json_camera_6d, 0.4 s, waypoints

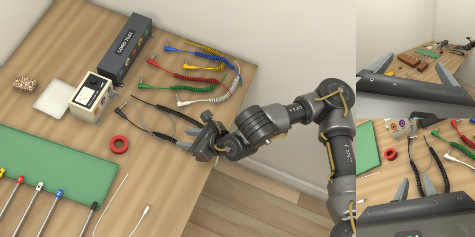R 20 58 1310, -65 -4 76, 53 -73 42, 37. L -218 591 719, -41 -77 49, 87 -17 46, 110. Base. Camera 2025, 3 -48 -88
{"right": {"position": [0.020, 0.058, 1.310], "rotation": [-0.537, -0.681, -0.498, 0.534, -0.732, 0.423], "gripper": 0.037}, "left": {"position": [-0.218, 0.591, 0.719], "rotation": [0.277, -0.613, -0.740, 0.869, -0.168, 0.465], "gripper": 0.110}, "base": [0.000, 0.000, 0.000]}

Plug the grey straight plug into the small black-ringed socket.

{"right": {"position": [0.012, 0.078, 1.360], "rotation": [-0.541, -0.681, -0.494, 0.540, -0.731, 0.417], "gripper": 0.037}, "left": {"position": [-0.218, 0.590, 0.719], "rotation": [0.277, -0.613, -0.740, 0.869, -0.168, 0.465], "gripper": 0.110}, "base": [0.000, 0.000, 0.000]}
